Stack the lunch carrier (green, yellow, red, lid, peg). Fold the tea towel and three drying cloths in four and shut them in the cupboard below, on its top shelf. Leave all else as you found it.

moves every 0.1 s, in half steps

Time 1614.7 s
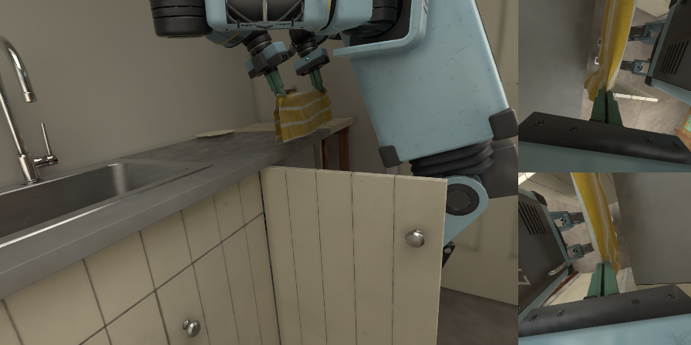C515 R554500494517595475424529558002e593437567 L517502443531595494576471442002e472459375

R513502486e497496497 L514502487499500497500
R505500493499500497500e499494497 Le500494496
hold
R499500502
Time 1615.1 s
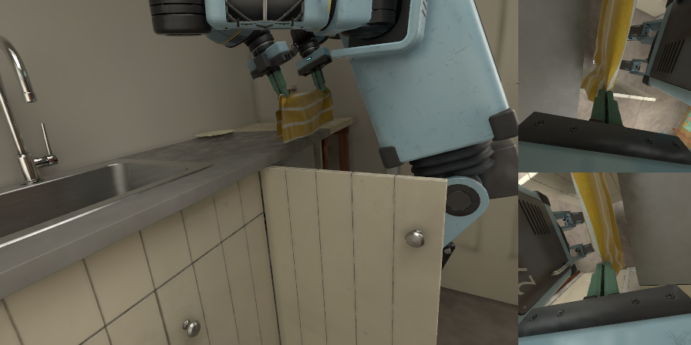C515 R555500492518595474424530558002e592436566 L518502442532595494576470442002e472458374

L500500500
hold
hold
hold
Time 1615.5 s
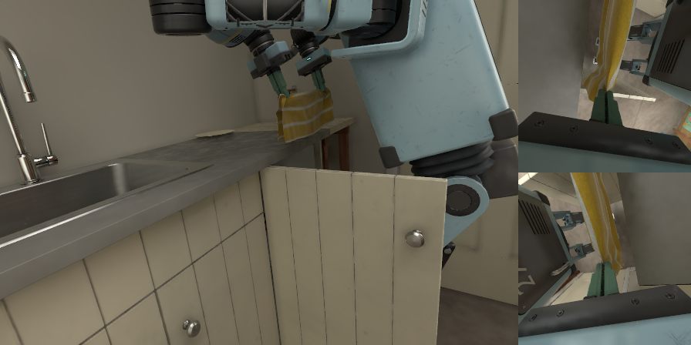C515 R555500493518595474424530558002e593436566 L518502442532595494576471442002e472458374

hold
hold
hold
hold
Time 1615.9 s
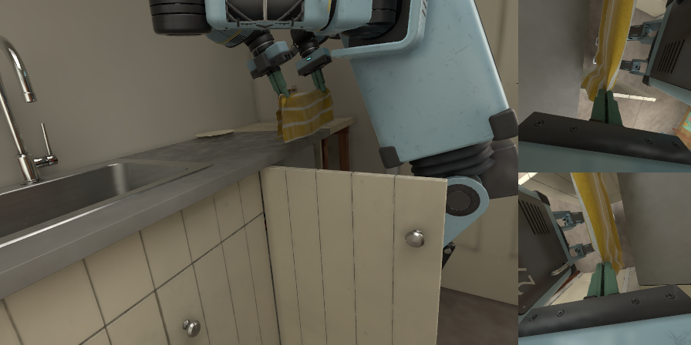C515 R555500493518595474424530558002e593436566 L518502442532595494576471442002e472458374

hold
hold
R501502498 L500502500
R503508499 L501508498498500499500
R503516497498500499500 L503516497
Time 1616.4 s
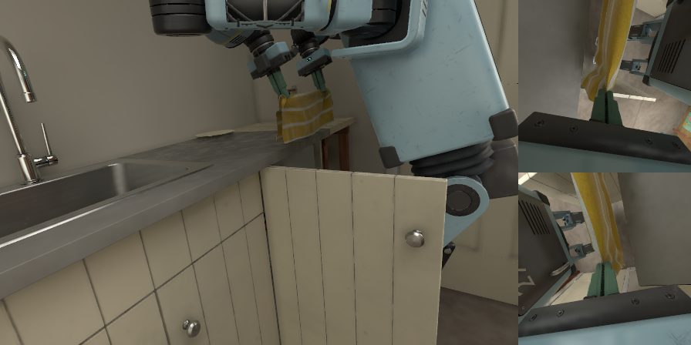C515 R555501492518595474424530558002e592437566 L518503442532594493576470443002e472459374

R506524496497500497500 L506524496497500497500
R507530494497500497500 L507530494
R506536496497500497500 L504536495497500497500
R503540499 L501540498
